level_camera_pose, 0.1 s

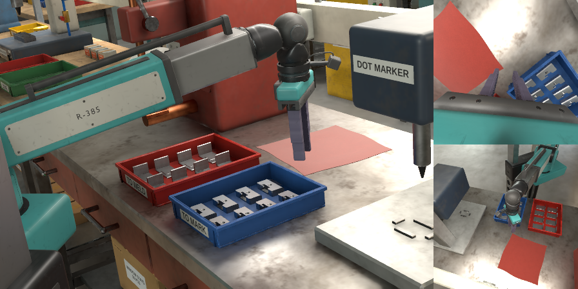R 123 533 1366, 2 100 3, -37 4 -93, 40. Camera 601, -4 34 94, 99 12 0
R531633591502600503463504407040

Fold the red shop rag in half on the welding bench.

R531634592502600504463504407040
